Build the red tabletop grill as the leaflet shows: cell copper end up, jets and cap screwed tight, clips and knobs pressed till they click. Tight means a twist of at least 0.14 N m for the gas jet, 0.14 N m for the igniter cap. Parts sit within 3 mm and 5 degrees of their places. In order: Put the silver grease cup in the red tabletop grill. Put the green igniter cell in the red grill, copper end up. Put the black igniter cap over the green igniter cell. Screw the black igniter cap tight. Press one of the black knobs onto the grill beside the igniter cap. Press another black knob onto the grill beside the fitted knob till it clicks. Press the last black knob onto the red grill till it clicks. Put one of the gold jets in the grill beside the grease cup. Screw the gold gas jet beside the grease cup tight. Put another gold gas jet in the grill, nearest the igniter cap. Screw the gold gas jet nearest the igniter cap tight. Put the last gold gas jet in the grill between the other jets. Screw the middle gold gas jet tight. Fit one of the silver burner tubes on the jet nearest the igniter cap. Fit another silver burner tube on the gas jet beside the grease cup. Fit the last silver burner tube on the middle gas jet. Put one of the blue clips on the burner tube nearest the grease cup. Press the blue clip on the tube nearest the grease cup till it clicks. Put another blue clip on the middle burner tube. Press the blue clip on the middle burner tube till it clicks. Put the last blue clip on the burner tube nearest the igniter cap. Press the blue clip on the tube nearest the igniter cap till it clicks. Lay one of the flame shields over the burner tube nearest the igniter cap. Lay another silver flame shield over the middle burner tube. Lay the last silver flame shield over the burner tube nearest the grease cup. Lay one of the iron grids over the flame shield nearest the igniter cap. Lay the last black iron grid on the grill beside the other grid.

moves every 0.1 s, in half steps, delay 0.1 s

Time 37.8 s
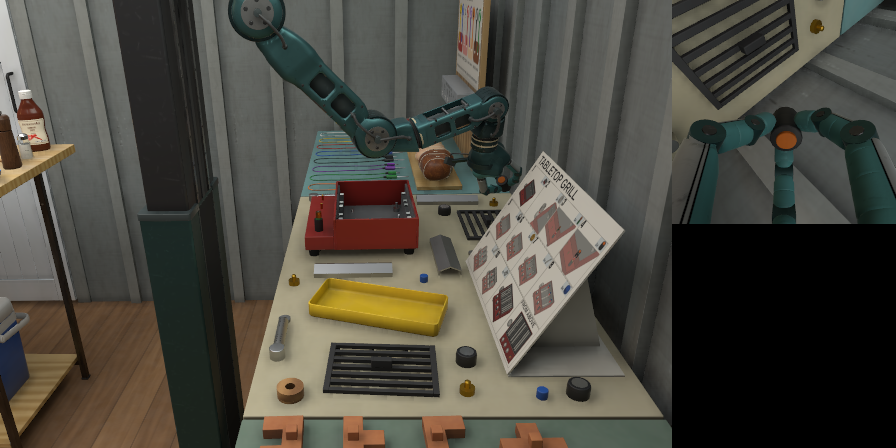C523 R600617592547570554557429541022t500483652i517510652m483510652e519577559

R506478474493480490500
hold
R500500500
hold
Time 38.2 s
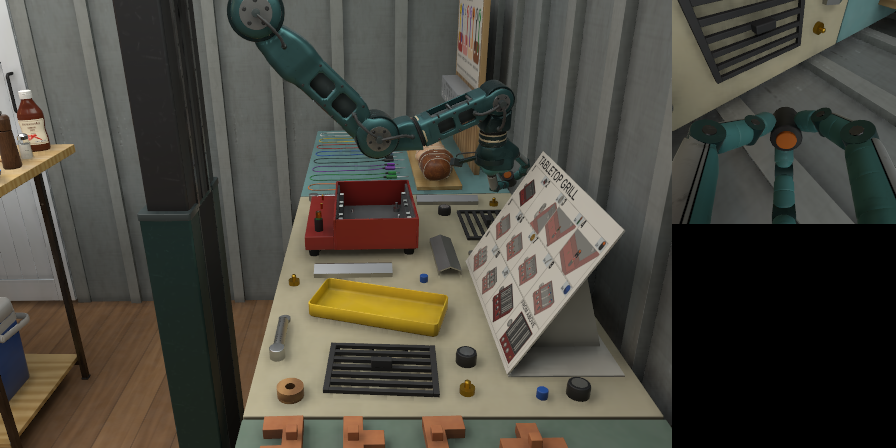C523 R601613587544569557547428550022t500483652i517510652m483510652e520576556

hold
Rt500513494i481490489 B495500505
B486500513
B475499523
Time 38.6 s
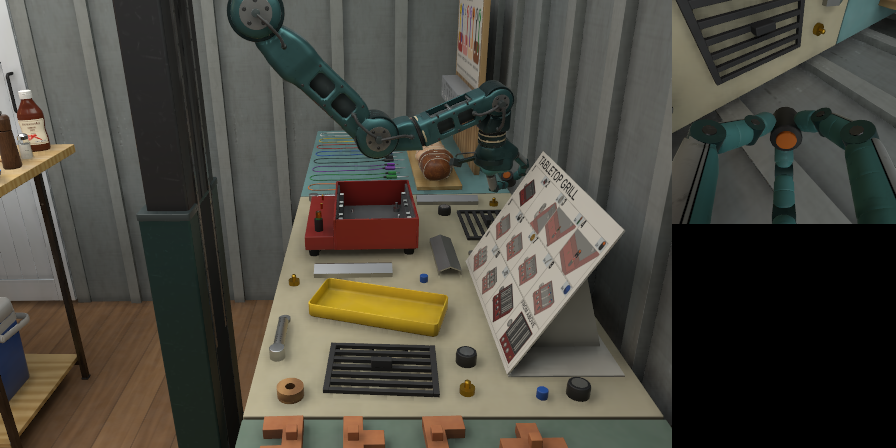C523 R600614588544569558547428551022t500482652i517510652m483510652e519576557

R491494504i481491489 B466499533
Ri481491489 B457498541
R492496503i481491490 B449498548
R496498501i481491489 B442497554
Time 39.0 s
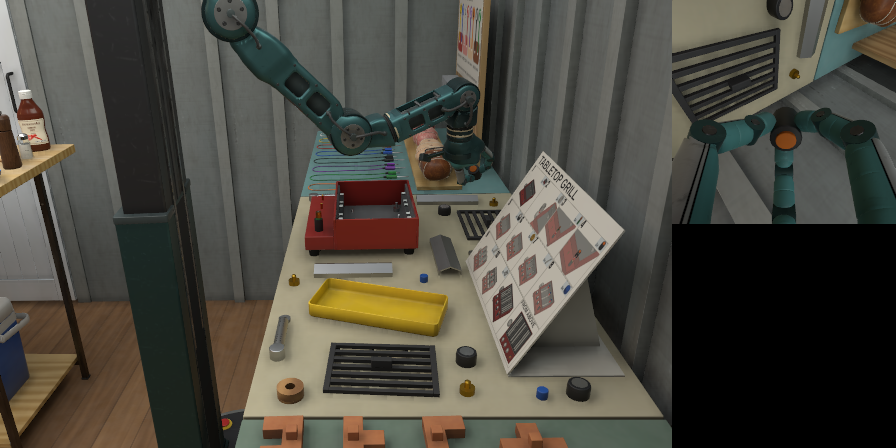C523 R580613605538569562542428555022t500482652i517510652m483510652e505576564

Ri481491489 B437497559
Ri481491489 B432496564
Ri481491489m520489488 B430496566
R496498501i481491489m520489488 B429495567
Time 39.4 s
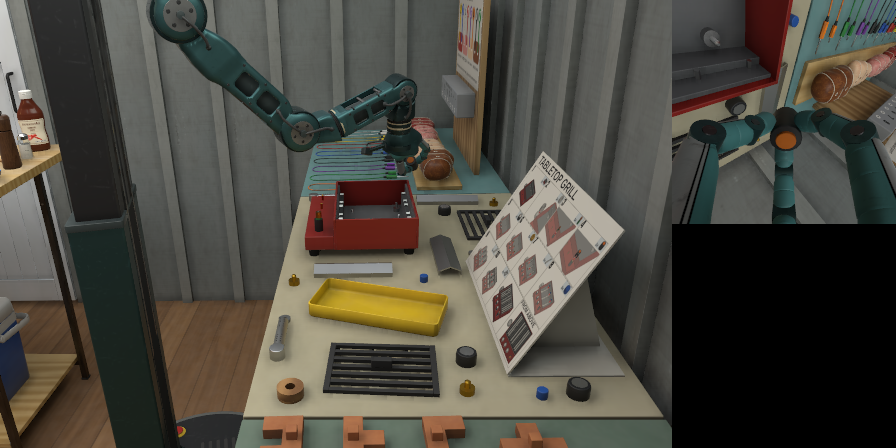C523 R541613628526569567531428562022t500482652i517510652m483510652e476576574

Ri481491489m520489488 B429496566
Rt500514493i480490489m520489488 B431496564
Ri480490489m520489488 B435496560
Ri480490489m520489488 B440496557
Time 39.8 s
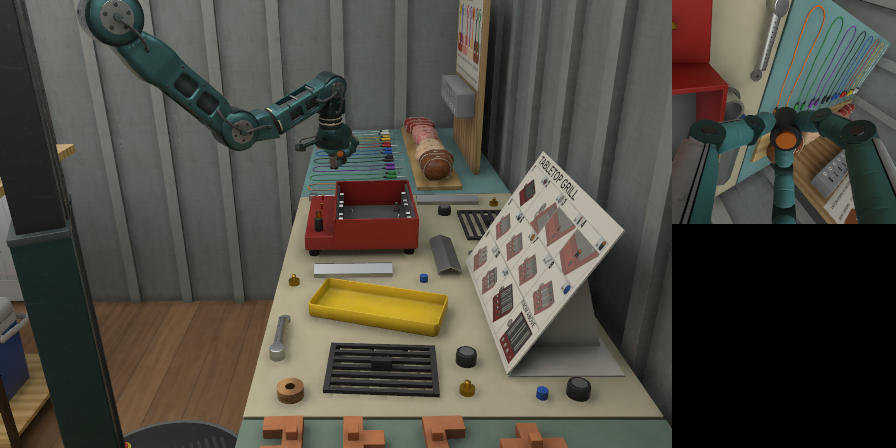C523 R490613646512569571517428567022t500482652i517510652m483510652e434576579

R504500498i480490489m521489488 B446497549
Ri480490489m521489488 B454498542
Ri480490489m521489488 B462498534
R506502499i480490489m521489488 B472499526
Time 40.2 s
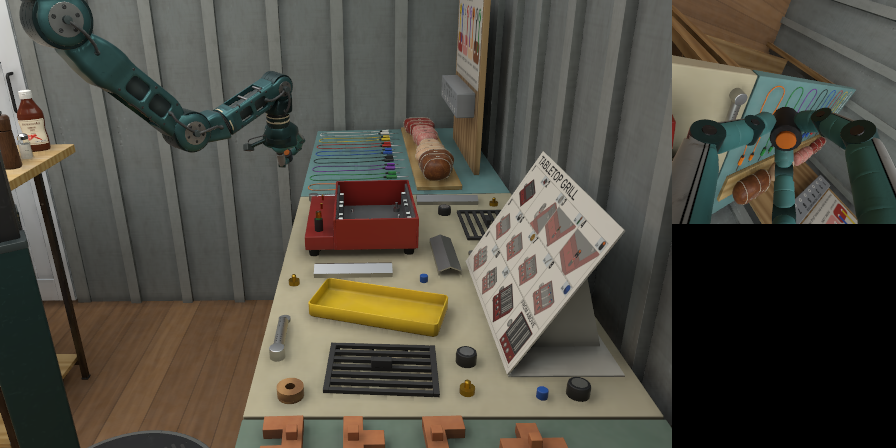C523 R460613650503569572509428568022t500482652i517510652m483510652e415576578

Ri480490489m521489488 B482499516
R506504500i480490489m521489488 B492499507
Ri480490489m521489488
R506504502i480490489m521489488
